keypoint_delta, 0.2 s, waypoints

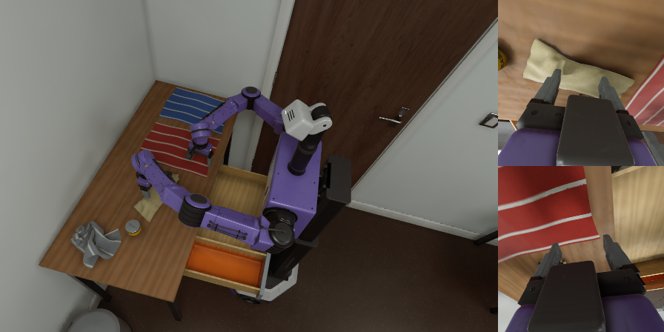R -70 1164 816, 0 100 0, 95 0 -31, 82. L -274 1194 665, 0 100 1, 25 -1 97, 74. Base. Camera 1365, 11 82 56, 99 -14 0

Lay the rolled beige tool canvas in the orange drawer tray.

R491500498494500501503500498 L501494496506500499496500502 B500500500
